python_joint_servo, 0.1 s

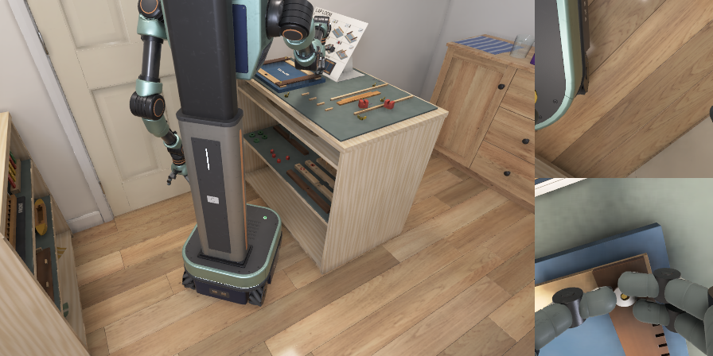R joints 46 2 59 1 -105 148, 637 -255 849, 0 0 -100, -86 -51 0, 6, tips 0 -14 129, 12 5 129, -12 13 132. L joints -32 4 66 0 -35 -89, 80 286 428, 0 6 -100, 3 100 6, 126, tips 0 75 145, 12 -74 147, -12 -74 147. Torso joints 678. Base. Camera -1018 -440 1480, 76 20 -62, 26 -97 0
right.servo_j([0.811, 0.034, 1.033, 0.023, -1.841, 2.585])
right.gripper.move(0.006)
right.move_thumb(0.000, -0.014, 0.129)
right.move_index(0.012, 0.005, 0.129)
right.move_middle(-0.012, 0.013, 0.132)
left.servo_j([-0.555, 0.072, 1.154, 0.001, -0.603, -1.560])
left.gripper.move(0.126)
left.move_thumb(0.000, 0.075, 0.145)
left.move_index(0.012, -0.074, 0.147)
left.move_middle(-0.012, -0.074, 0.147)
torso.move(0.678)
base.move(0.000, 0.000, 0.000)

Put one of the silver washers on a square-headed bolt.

right.servo_j([0.808, 0.035, 1.026, 0.023, -1.831, 2.585])
right.gripper.move(0.000)
right.move_thumb(0.000, -0.011, 0.127)
right.move_middle(-0.012, 0.007, 0.129)
